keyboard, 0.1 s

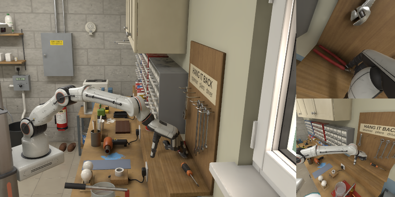R 114 645 1280, 12 99 -1, 99 -12 -9, 98, tips 21 -14 176, 22 149 176, 9 62 105, -14 57 94, -31 56 85. Camera 651, 1 28 96, 100 -2 0

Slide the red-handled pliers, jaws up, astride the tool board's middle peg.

> a2 s1 x2 index 0 -2 0
